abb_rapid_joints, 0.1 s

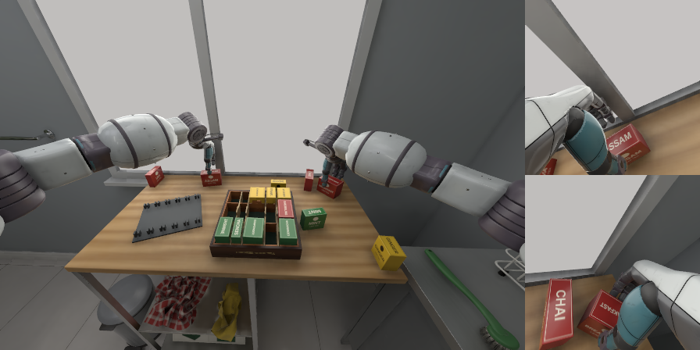R joints 107 39 -81 82 46 -93 90, 901 -286 979, 0 0 -100, 66 -75 0, 69, tips 21 14 154, 30 103 155, 6 103 154. L joints 116 42 -90 77 61 -65 52, 949 279 1012, -1 1 -100, -98 -17 1, 67, tips 21 -15 153, 30 -101 155, 5 -102 155. Torso joints 446. Base. Head 2 32. Camera 222 3 1423, 85 3 -53, 3 -100 0
T_ROB_R: MoveAbsJ [107.4,39.1,-81.2,82.3,45.7,-92.5,89.8], vmax, fine, tool0;
T_ROB_R: g_MoveTo 68.6;
T_ROB_R: Set_thumb [21.2,13.5,153.6];
T_ROB_R: Set_index [30.0,102.6,154.8];
T_ROB_R: Set_middle [5.9,102.5,154.4];
T_ROB_L: MoveAbsJ [115.6,41.6,-90.0,76.8,61.1,-64.8,51.7], vmax, fine, tool0;
T_ROB_L: g_MoveTo 66.5;
T_ROB_L: Set_thumb [20.9,-14.6,153.4];
T_ROB_L: Set_index [29.7,-101.3,155.0];
T_ROB_L: Set_middle [5.4,-101.7,154.8];
Set_torso [445.8];
Set_base [0.0,0.0,0.0];
Set_head [1.9,32.1];

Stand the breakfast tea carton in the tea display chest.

T_ROB_R: MoveAbsJ [107.5,39.1,-81.2,82.3,45.7,-92.6,89.8], vmax, fine, tool0;
T_ROB_R: g_MoveTo 54.5;
T_ROB_R: Set_thumb [21.2,21.2,153.6];
T_ROB_R: Set_index [30.0,93.9,154.8];
T_ROB_R: Set_middle [5.9,93.8,154.4];
T_ROB_L: g_MoveTo 66.9;
T_ROB_L: Set_thumb [21.0,-14.3,153.4];
T_ROB_L: Set_index [29.7,-101.0,155.0];
T_ROB_L: Set_middle [5.4,-101.8,154.8];
